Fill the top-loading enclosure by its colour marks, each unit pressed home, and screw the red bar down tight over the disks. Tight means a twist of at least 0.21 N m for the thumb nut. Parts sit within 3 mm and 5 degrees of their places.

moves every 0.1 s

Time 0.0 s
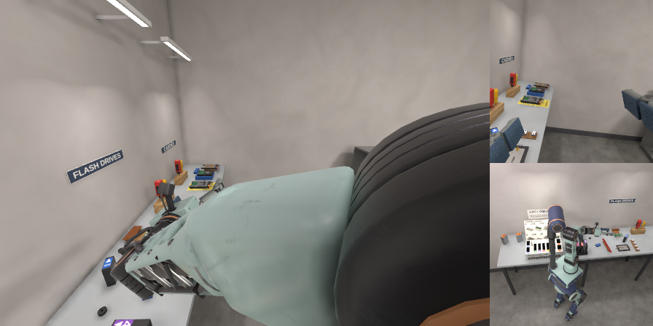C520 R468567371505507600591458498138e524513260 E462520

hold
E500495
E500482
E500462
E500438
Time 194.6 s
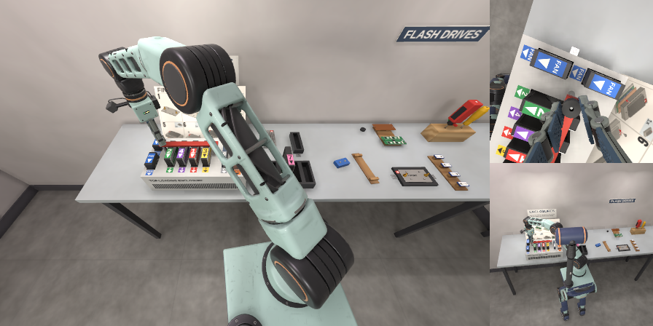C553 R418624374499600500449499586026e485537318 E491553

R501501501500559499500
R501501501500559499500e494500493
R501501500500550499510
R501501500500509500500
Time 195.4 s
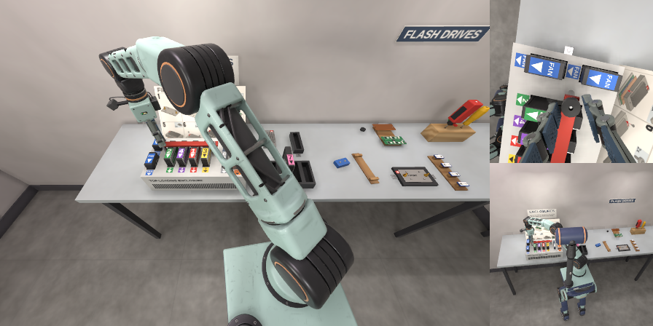C553 R418624374499600500444499583036e484536318 E491553

R500500500500441500500
R500500499500441500500e509503510
R500500500500442500500
R500500500500442500500
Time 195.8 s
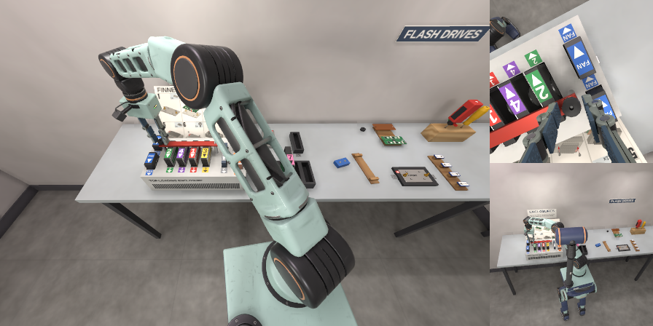C553 R418624374499600500400499507036e488538322 E491553

R500500500500441500500
R500500500500441500500
R500500500500441500500
R499500500500441500500
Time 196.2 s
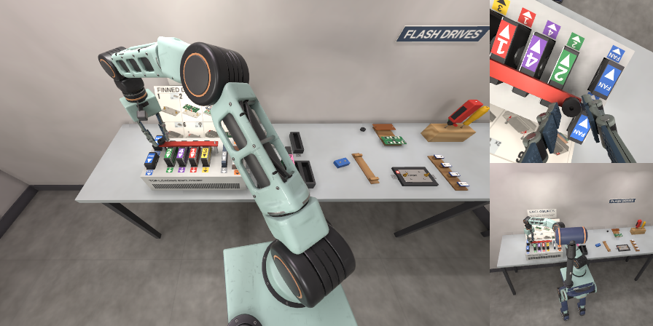C553 R418624374499600500432500427036e491539325 E491553

R500501500500441500500e507507511
R500501500500441500500
R500500500500441500500
R500500500500441500500
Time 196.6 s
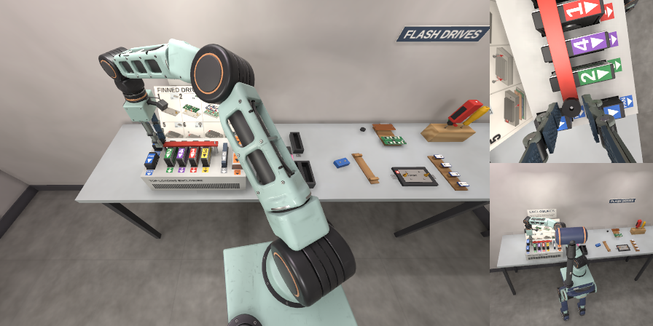C553 R418624374499600500515500401036e493542329 E491553

R500500500500442500500
R500500500500441500500
R500500500500441500500e506509509
R500500500500441500500
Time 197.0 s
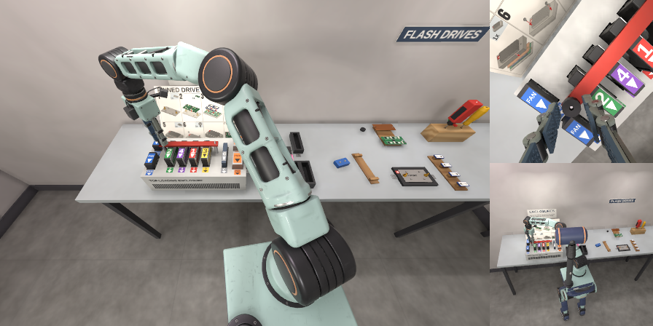C553 R419624374499600500587500450036e496545332 E491553

R500500500500441500500
R499500500501442500500
R500500500501442500500
R500500500500441500500e505509507
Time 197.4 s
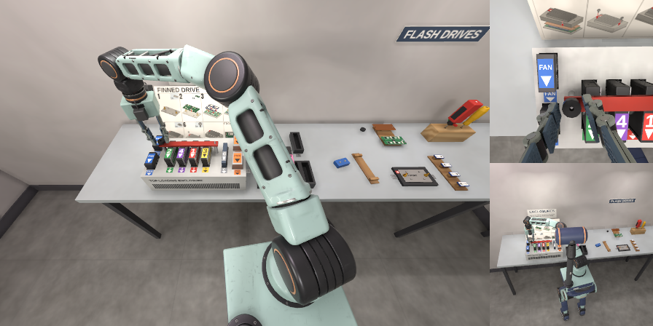C553 R418624374499600500593500536036e497548335 E491553

R500500500500445500500
R501500501500466500500
R500500500500489500500
R499500500500498500500
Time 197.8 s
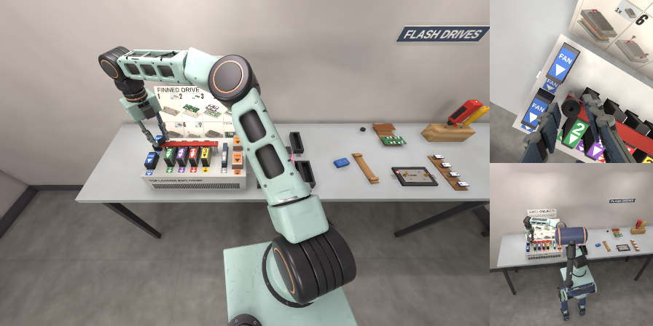C553 R418624374499600500570500571036e498550337 E491553

hold
hold
R500500499500525500464
R500500499500550500500
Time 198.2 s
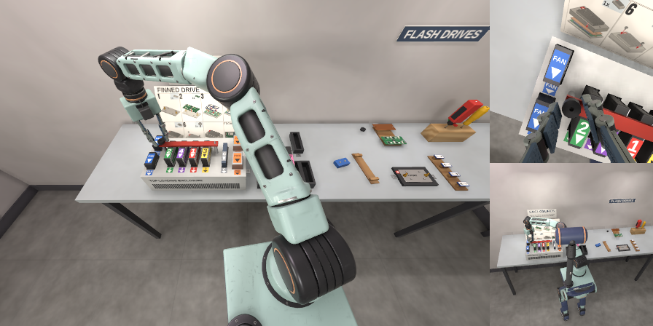C553 R418624374499600500586500550031e498549336 E491553

R500500500500558500500e497494495
R500500499499558500500
R500500499500558500500
R500500499500559500500
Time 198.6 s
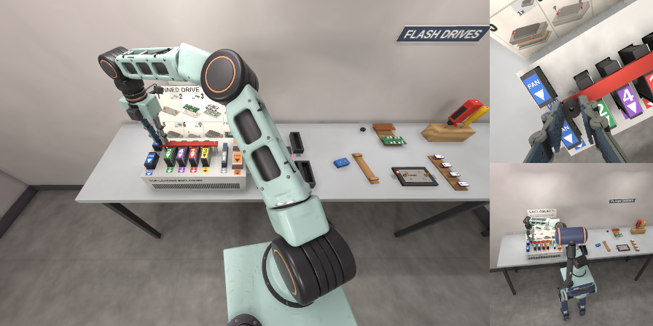C553 R418624374500600500594501465025e496546333 E491553

R500500499500558500500
R499500499500559500500e496494494
R499500500500559500500
R499500500500559500500
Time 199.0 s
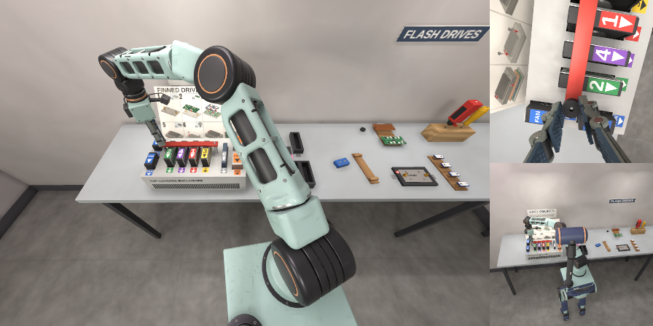C553 R419624374500600500530500405025e494543330 E491553

R499500500500559500500
R499500500500558500500
R499500500500560500500
R499500500500559500500e495496494
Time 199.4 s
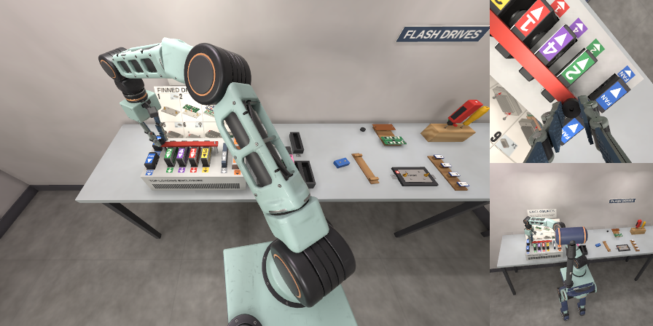C553 R419624374500600500444500417025e492540327 E491553

R499501501500559500500
R499501501500558500500
R500501501500560500500
R500501501500559500500
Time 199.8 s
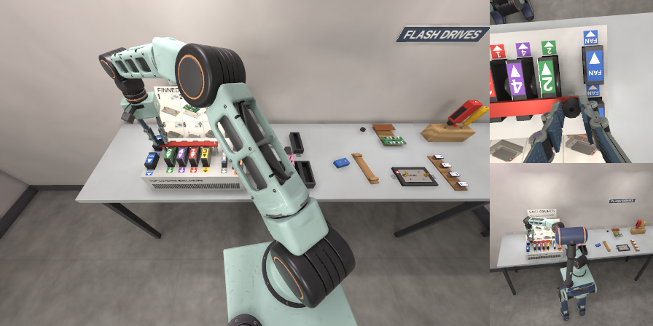C553 R418624374499600500400499492025e489538323 E491553

R500501501500559500500
R500501501500559500500
R501501501500558499500e494499494
R501501501500558499500
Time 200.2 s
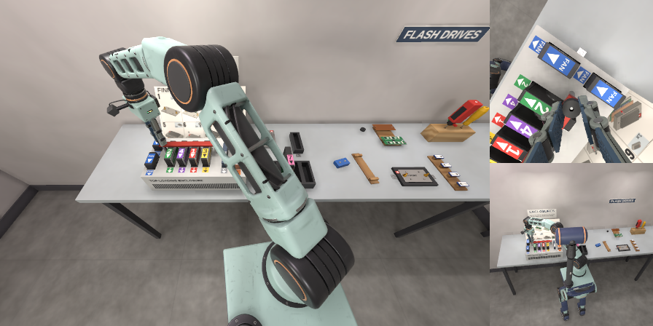C553 R418624374499600500431499573025e486537320 E491553

R501501501500558499500
R501501501500559499500
R501501501500559499500
R502501500500551499511
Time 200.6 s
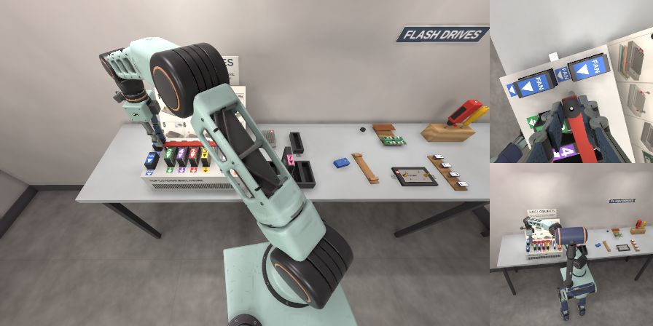C553 R418624374499600500512500599025e483536316 E491553

R502501500500509499500
R500500500500465500500
R499500500500445500500e509503511
R500500500500442500500
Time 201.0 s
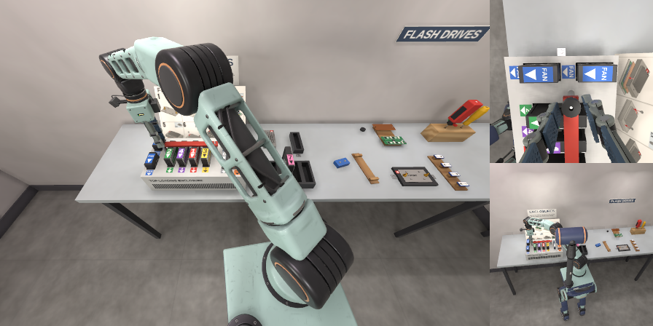C553 R418624374499600500464499593036e484536317 E491553

R500500500500440500500
R500499500500440500500
R500500500500441500500
R500500500500442500500
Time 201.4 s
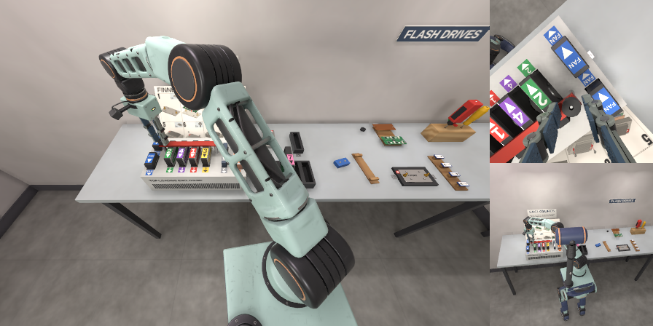C553 R419624374499600501404499530036e487537321 E491553

R500500500500440500500
R500500500500440500500
R500500500500441500500
R500500500500442499500e507507510
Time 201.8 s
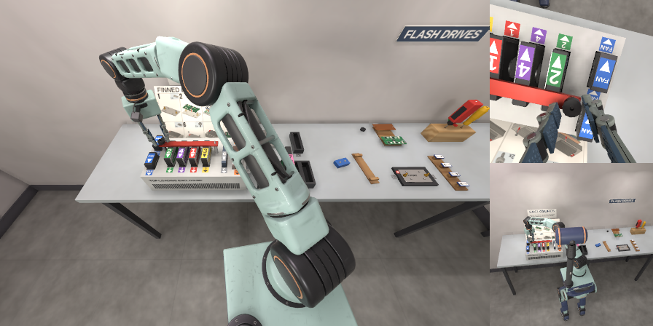C553 R419624374499600500418499443036e490538324 E491553

R499500500500442500500
R500501500500441500500
R500500500500442500500
R499500500500442500500
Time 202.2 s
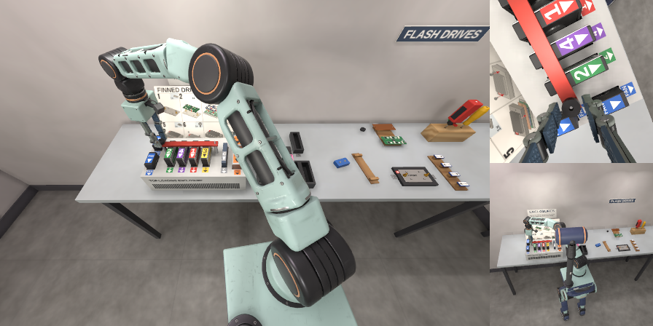C553 R418624374499600500493500400036e493541328 E491553

R500500500500441500500
R500500500500441500500
R500500500500441500500e506508509
R500500500500446500500
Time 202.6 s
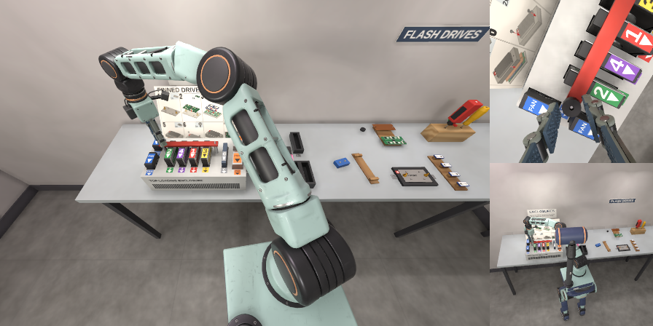C553 R418624374499600500573501432036e495544331 E491553

R500500500500467500500
R500501500500488500500
hold
hold
